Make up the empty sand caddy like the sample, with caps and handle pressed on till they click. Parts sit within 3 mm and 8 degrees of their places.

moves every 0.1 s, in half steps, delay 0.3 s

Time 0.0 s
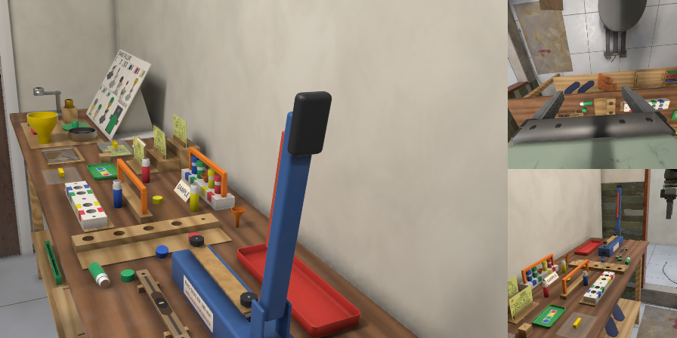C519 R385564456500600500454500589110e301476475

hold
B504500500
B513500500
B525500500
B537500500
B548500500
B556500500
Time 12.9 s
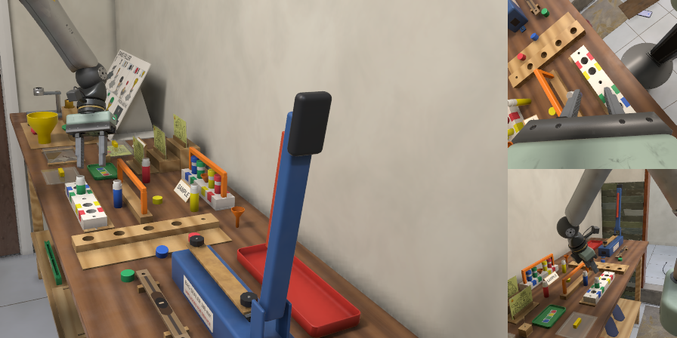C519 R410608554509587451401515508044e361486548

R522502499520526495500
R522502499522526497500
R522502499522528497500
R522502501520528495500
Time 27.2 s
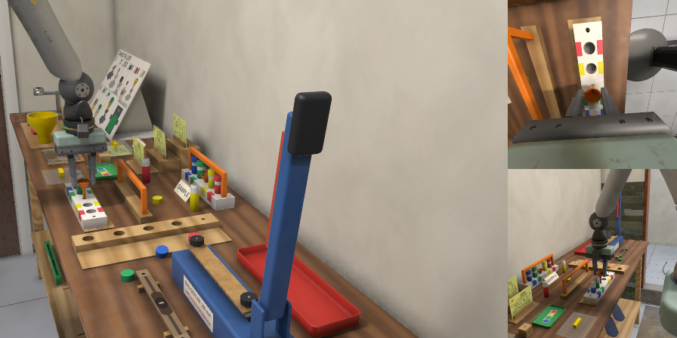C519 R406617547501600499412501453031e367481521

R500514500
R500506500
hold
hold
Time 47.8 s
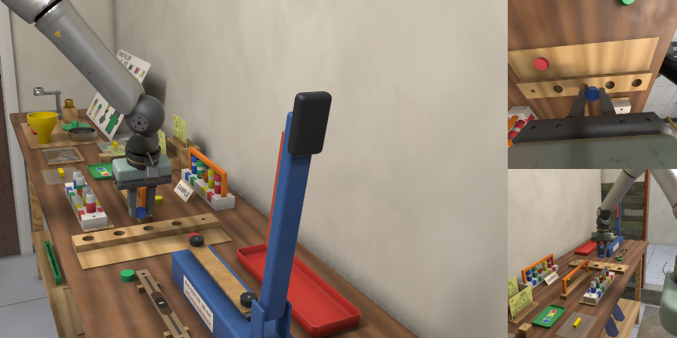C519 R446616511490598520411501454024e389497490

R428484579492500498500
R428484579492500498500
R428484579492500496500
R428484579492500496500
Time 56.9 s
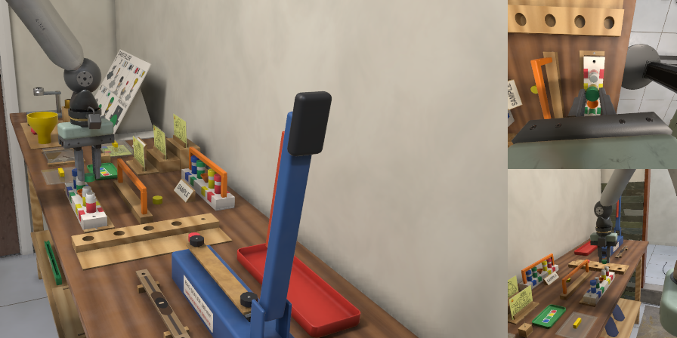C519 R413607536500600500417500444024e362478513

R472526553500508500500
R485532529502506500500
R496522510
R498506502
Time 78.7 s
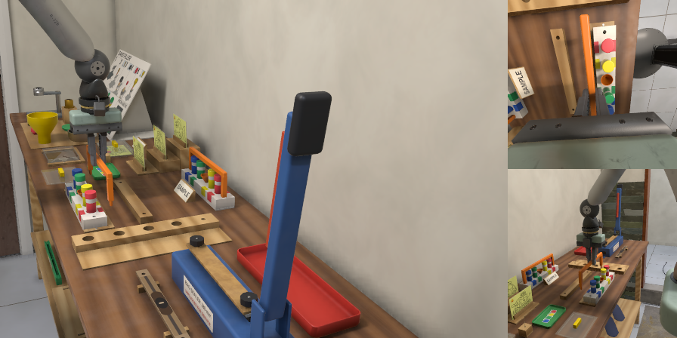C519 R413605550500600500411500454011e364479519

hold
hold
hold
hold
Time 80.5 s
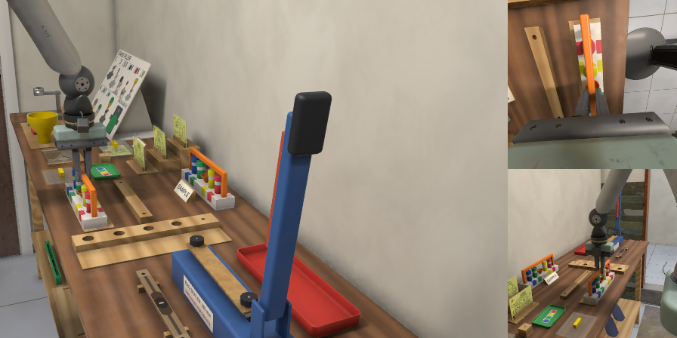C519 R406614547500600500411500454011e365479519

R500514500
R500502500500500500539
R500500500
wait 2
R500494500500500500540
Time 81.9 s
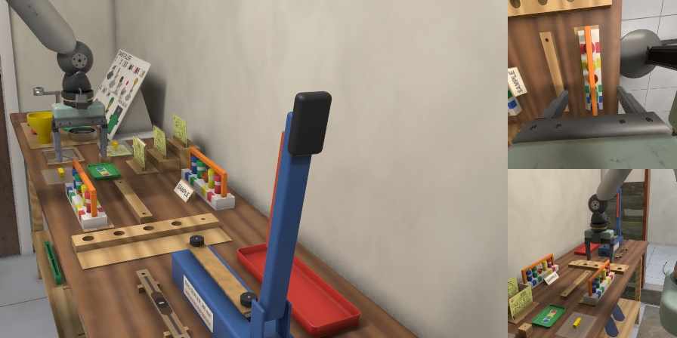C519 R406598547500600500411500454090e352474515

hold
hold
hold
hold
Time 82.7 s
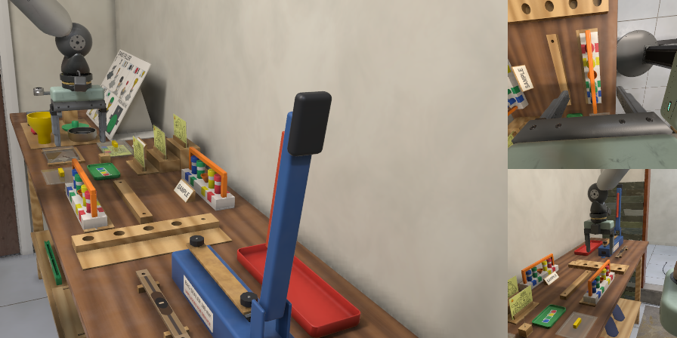C519 R406591547500600500411500454090e346472514

hold
hold
hold
hold
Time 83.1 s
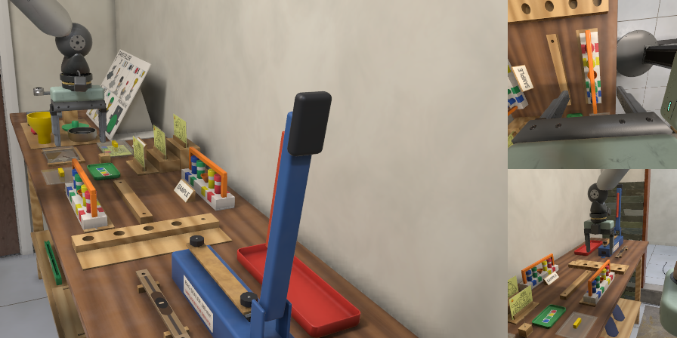C519 R406591547500600500411500454090e346472514

done
